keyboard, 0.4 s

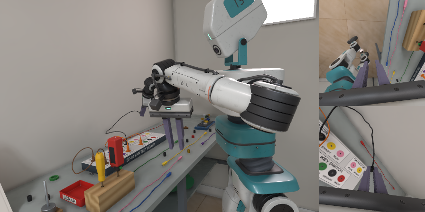R -129 279 1396, -29 77 57, -2 -60 80, 11. L 43 254 698, 10 96 27, -94 0 35, 24. Base. Camera 1324, -1 17 99, 100 6 0

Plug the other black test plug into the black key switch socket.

R> d30 r1 s62 k15 e13 j23 x11
